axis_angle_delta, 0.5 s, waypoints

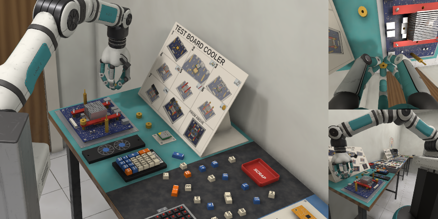R 698 -219 77, -8 6 -100, 46 89 2, 15, tips 0 -15 146, 15 -5 145, 9 13 147, -9 12 147, -15 -5 147. Base. Camera -953 -409 1085, 83 1 -56, 3 -100 4

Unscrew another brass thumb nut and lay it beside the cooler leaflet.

position: 3.5 -1.3 -2.9; rotation: -0.09 -0.03 -1.00 55.3; gripper: 0.0; thumb: 0.0 1.3 -0.8; index: -1.5 0.8 -1.0; middle: -0.9 -1.8 -1.2; ring: 0.9 -1.5 -1.0; little: 1.5 0.6 -0.9
base: 0.0 0.0 0.0
